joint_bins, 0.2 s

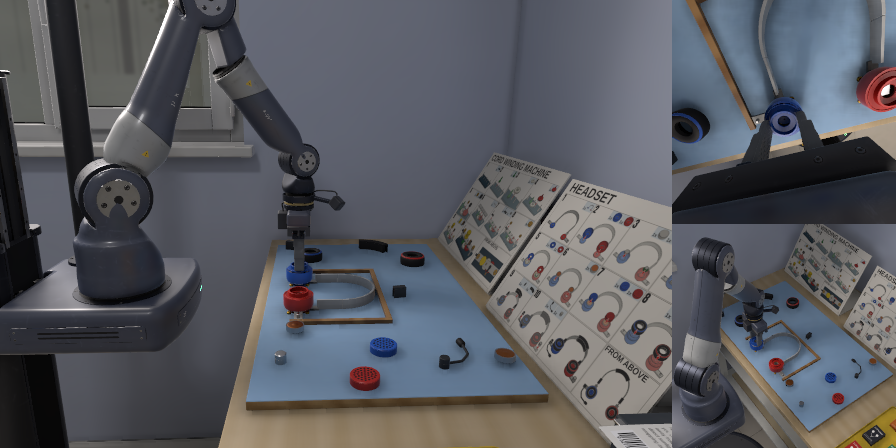R joints -28 33 109 1 38 28, 374 169 65, -1 0 -100, 0 -100 0, 37. Torso joints 494. Base. Camera 396 -834 409, 6 97 -25, 100 -6 1

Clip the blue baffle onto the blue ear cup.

128 131 129 128 125 128 61 128 128 128 128
